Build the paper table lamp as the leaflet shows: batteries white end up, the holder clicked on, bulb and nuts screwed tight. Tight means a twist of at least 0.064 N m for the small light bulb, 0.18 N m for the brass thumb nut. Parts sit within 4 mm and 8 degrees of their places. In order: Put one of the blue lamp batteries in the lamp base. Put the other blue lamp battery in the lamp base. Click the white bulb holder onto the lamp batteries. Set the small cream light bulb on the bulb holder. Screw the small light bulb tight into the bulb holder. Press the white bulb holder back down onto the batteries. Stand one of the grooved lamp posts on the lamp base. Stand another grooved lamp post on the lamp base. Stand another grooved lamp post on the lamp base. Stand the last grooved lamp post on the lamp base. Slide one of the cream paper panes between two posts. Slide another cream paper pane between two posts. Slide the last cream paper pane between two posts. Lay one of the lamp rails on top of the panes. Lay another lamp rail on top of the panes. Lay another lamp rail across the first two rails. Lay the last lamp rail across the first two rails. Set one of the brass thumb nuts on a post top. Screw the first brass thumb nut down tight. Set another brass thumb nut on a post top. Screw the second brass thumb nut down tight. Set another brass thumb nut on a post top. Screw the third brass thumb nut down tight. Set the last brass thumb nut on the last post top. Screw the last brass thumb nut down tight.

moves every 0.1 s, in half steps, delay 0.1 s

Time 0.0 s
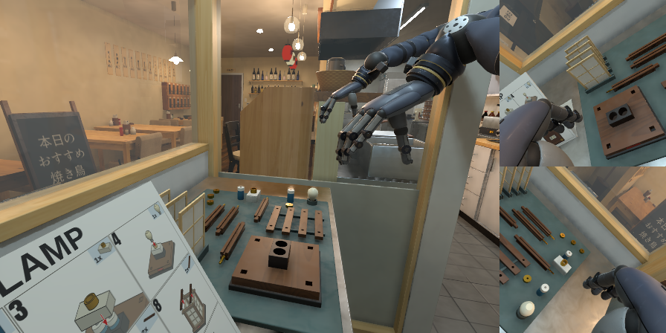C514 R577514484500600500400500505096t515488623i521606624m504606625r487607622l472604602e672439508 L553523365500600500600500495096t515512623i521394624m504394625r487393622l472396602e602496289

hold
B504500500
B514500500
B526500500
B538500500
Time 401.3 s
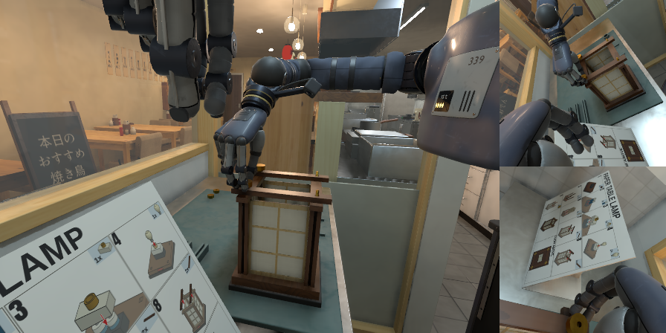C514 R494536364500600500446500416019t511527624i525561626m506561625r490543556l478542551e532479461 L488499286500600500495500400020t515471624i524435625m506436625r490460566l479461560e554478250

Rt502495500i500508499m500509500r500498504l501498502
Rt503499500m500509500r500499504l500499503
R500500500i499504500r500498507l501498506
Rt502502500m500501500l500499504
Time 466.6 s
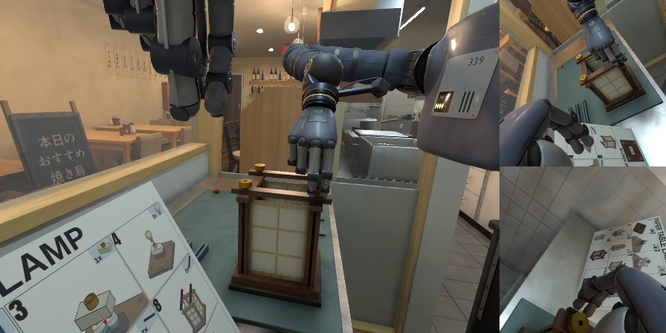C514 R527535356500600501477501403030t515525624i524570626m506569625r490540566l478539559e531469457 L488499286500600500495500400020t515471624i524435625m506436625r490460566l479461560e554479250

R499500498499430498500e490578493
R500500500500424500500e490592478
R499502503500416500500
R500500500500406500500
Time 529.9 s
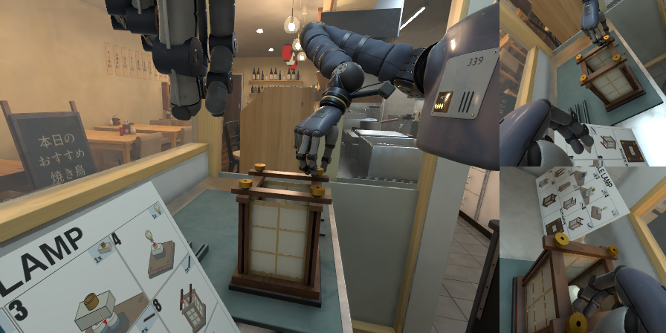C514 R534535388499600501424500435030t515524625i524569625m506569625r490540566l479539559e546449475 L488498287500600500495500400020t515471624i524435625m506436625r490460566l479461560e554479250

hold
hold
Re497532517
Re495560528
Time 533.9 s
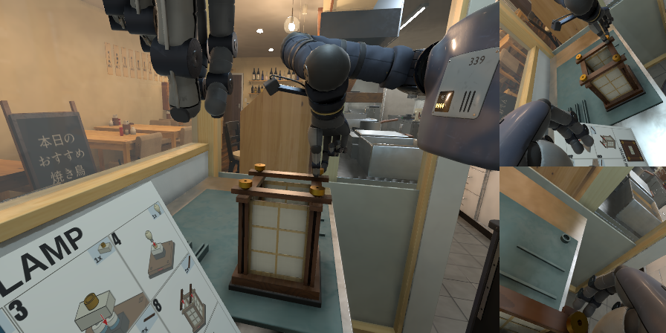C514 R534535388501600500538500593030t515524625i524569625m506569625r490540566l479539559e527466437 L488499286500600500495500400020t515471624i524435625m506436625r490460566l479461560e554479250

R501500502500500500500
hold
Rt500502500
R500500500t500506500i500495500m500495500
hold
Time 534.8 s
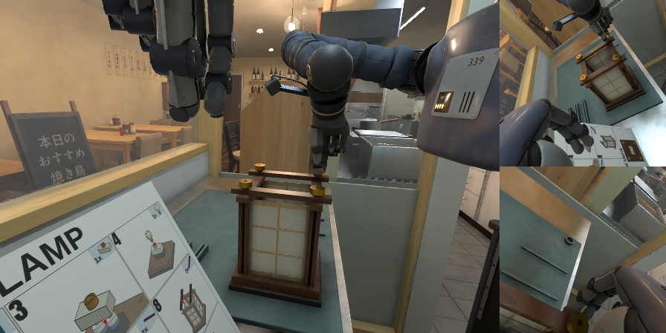C514 R534535388501600500536500593020t515529625i524564626m506564626r490540566l479539559e527465437 L488499286500600500495500400020t515471624i524435625m506436625r490460566l479461560e554479250

Rt501514497i499497499m500497498r500500497l500500498
Rt502517496i499495498m499494497
R500498500500510500500r500500497l501500497
R501498502500524500500t501514496i499493498m500493497r500500497
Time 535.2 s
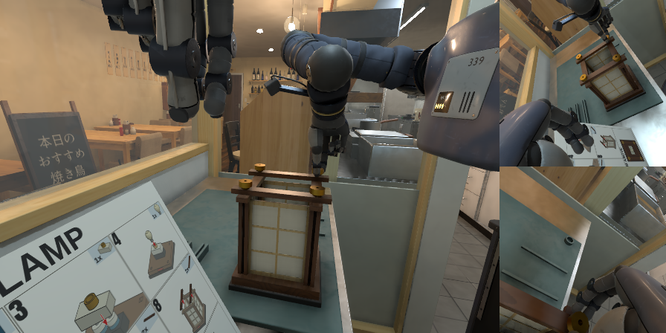C514 R534535388500600500537500593018t515531624i524564625m506564625r490540563l479539557e527465437 L488499286500600500495500400020t515471624i524435625m506436625r490460566l479461560e554479250

R501500502500544500500l501501498
R501500502500562500500m500494498r500500497l500500498e502504523
R503498501500578500500
R502498499500590500500r500501497l500500498e508508551
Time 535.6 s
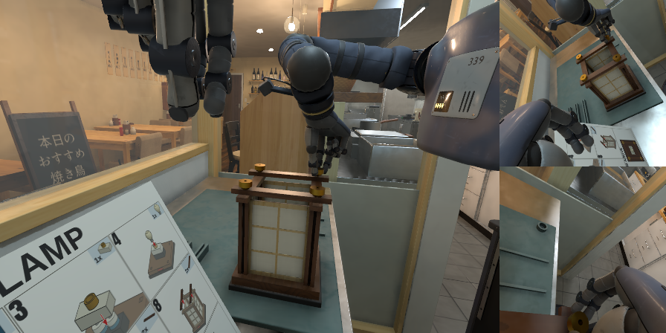C514 R534535388500600500569500572017t515531624i524563625m506564625r490540560l479540555e527466440 L488499286500600500495500400020t515471624i524435625m506436625r490460566l479461560e554479250

R502500499500596500500
R503500501500600500500r500501498l500501498e518504569
R503498501498600501500
R502498499498598501500t502513496r500501498l500501498e530498581
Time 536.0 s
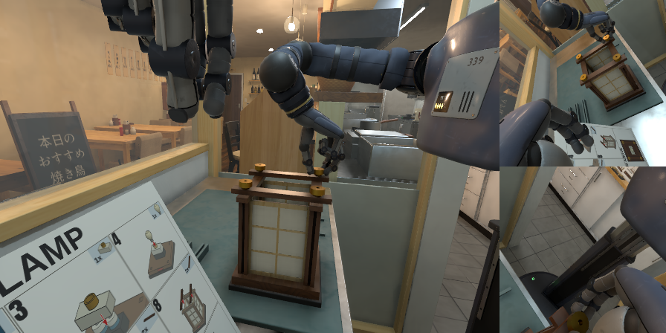C514 R534535388500600500600500506017t514531624i524563625m506563625r490541558l478540552e530468452 L488499286500600500495500400020t515471624i524435625m506436625r490460566l479461560e554479250

R502500499498598501500
R502500499500600500500e541488578
R500498500500600500500e547476571
R500498500498600501500
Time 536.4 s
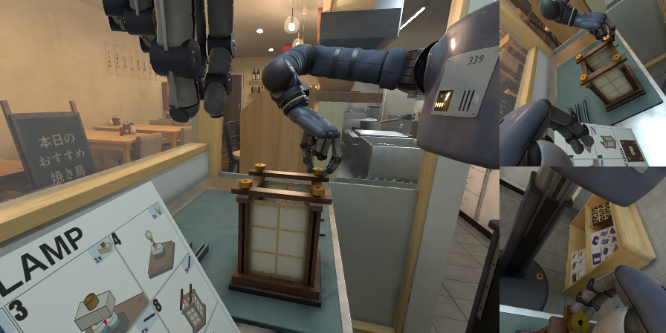C514 R534535388500600501576501435017t515531624i524563625m506563625r490542556l478541551e537467470 L488499287500600500495500400020t515471624i524435625m506436625r490460566l479461560e554478250

R500500500498596501500e550458552
R499500498498590501500
R499498498498576501500
R499498498499548498500e517440490
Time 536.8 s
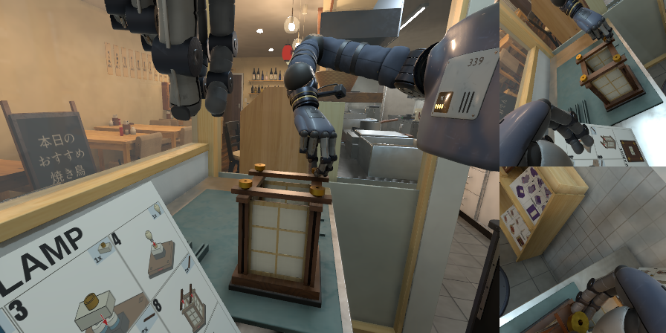C514 R534535388499600500516500401017t515531624i524563625m506563625r490542556l478541551e547457480 L488498287500600500495500400020t515471624i524435625m506436625r490460566l479461560e554479250

R499500498499526498500
R499500498500518500500
R499498498501516502500
R499500498501516502500
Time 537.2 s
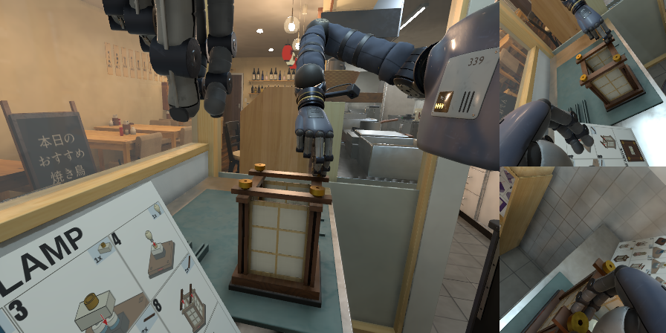C514 R534535388500600500494500400017t515531624i524563625m506563625r490542556l478541551e550447478 L488499286500600500495500400020t515471624i524435625m506436625r490460566l479461560e554479250

R501500497500516500500
R501500497500516500500
R497500499500516500500
R496500502501518502500e508450455
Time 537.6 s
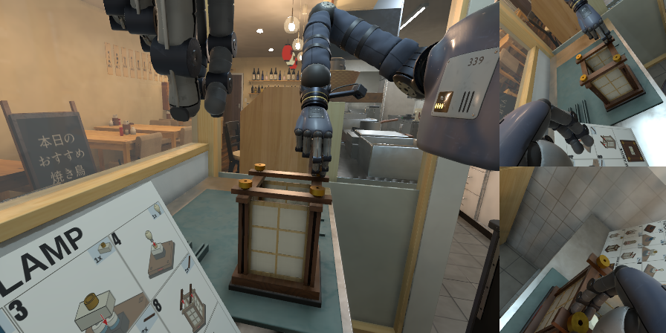C514 R534535387500600500482500402017t514531624i524563625m506563625r490542556l478541551e551437472 L488499287500600500495500400020t515471624i524435625m506436625r490460566l479461560e554479250

R500500500500516500500e506468469
R504500498499514498500e499510512
R502500499501520497500
R501500502502542499500t504514496r499501500l500501500
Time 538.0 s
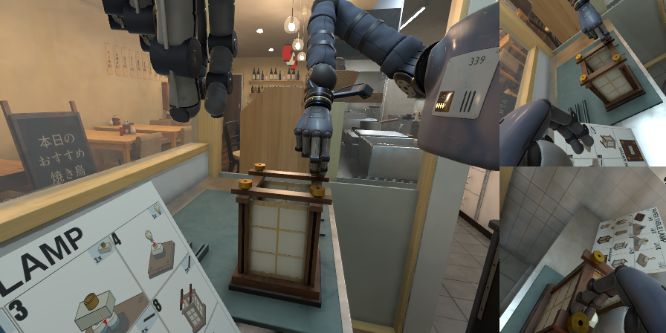C514 R535535387500600500470500405017t514530624i524563625m506563625r490542556l478541551e552432467 L488499286500600500495500400020t515471624i524435625m506436625r490460566l479461560e554479250

R499500503500564500500
R496500502499578503500
R497500499501590502500
R497500497500598500500e444528437
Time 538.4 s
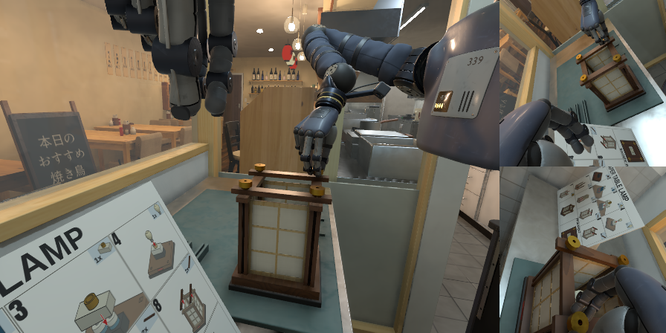C514 R534535388500600500428500430017t516531624i524563625m506563625r490543556l478542551e548451479 L488498287500600500495500400020t515471624i524435625m506436625r490460566l479461560e554479250

R499500498500602500500
R500500500501594502500e444506398
R500500500503576501500
R500498500502554499500
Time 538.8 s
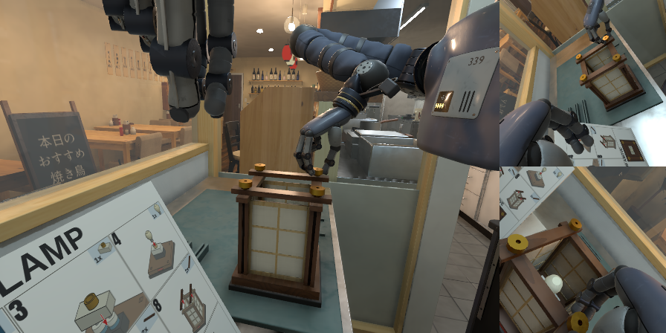C514 R534535388500600499400500495017t516531624i524563625m506563625r490543556l478542551e536455462 L488499286500600500495500400020t515471624i524435625m506436625r490460566l479461560e554479250

R500498500502526499500
hold
hold
hold
